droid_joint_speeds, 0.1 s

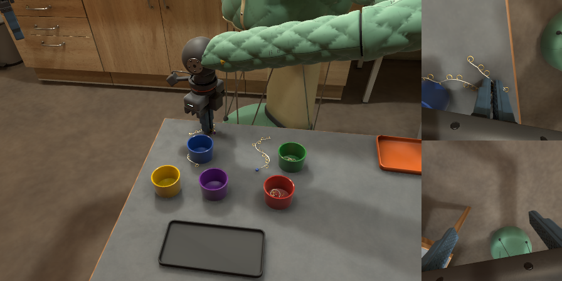R joints 101 16 -87 74 -82 98 -121, 886 50 253, 0 0 -100, 0 -100 0, 110. L joints -46 102 35 131 88 -75 -16, 543 433 15, 0 0 -100, -91 -42 0, 6. Torso joints 537. Camera 861 1087 634, -33 -66 -68, -87 50 -7

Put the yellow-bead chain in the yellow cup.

[0.00, 0.00, 0.00, 0.00, 0.00, 0.00, 0.00, 0.00, 0.12, -0.04, 0.04, 0.02, 0.09, -0.13, -0.03, 1.00, 0.001]
